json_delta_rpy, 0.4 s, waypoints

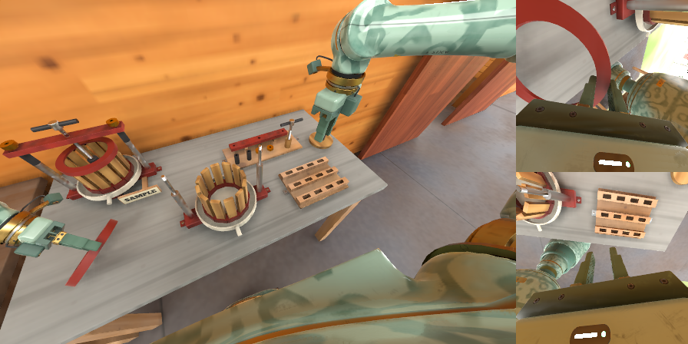R 417 -303 1101, 0 0 -100, 44 -90 0, 28. L 387 339 924, -30 -63 -72, -31 -65 69, 22. Base. Camera 130 -24 1391, 59 -20 -78, -32 -95 0

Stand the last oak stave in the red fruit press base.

{"right": {"position": {"x": -0.2, "y": -0.4, "z": -0.1}}, "left": {"position": {"x": -73.5, "y": -112.2, "z": 88.2}, "rotation": {"roll": -1.3, "pitch": 1.0, "yaw": 9.6}, "grip": 0.00}}
